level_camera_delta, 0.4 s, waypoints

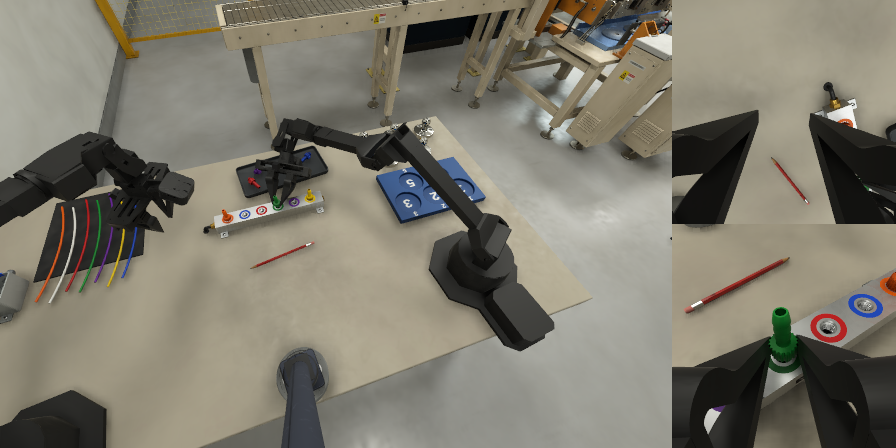R -161 612 502, -18 58 -79, -98 -1 21, 19. L -368 503 355, 1 100 1, 14 -1 99, 38. Camera 657, 0 82 57, 100 0 0

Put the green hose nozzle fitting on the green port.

R501502500500500499496 L500500500
